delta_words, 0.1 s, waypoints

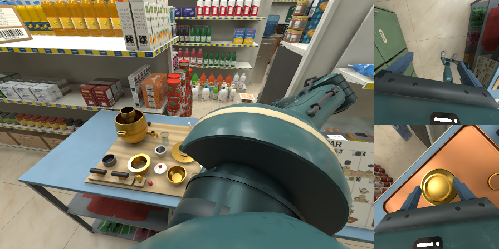R 484 504 628, 32 87 38, 77 0 -64, 80. L -545 256 -223, 0 100 0, 45 0 89, 110. Base. Head -63 38. Camera 1389, 0 62 79, 100 0 0

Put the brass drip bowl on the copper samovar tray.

R left 48 up 19 near 24 tipnear 2 ccw 4 tipleft 2 open 20 L right 0 B500500500 E501500
